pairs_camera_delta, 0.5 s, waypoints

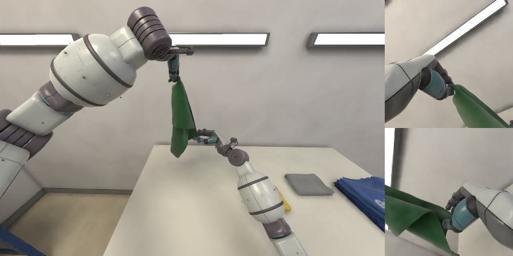R 27 46 740, -98 -10 16, 19 -49 85, 30, tips 21 32 153, 30 83 154, 6 83 155. L -79 -234 571, 1 45 89, -2 89 -45, 0, tips 21 -43 154, 30 -63 155, 5 -61 155. Base. Head 0 30. Camera 1524, 0 -87 -50

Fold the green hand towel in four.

R: position x=-4 y=-1 z=+1 rotation rx=+0.0 ry=+0.1 rz=+0.0 grip=-1 thumb thumb_x=+0 thumb_y=+2 thumb_z=+0 index index_x=+0 index_y=+0 index_z=+0 middle middle_x=+0 middle_y=-2 middle_z=+0 | L: position x=+1 y=+0 z=-1 rotation rx=+0.0 ry=+0.0 rz=+0.0 thumb thumb_x=+5 thumb_y=-41 thumb_z=-18 index index_x=-1 index_y=+25 index_z=-12 middle middle_x=+2 middle_y=+12 middle_z=-7 | base forward=+0 left=+0 turn_left=+0.0 | head pan=+0.0 tilt=+0.1
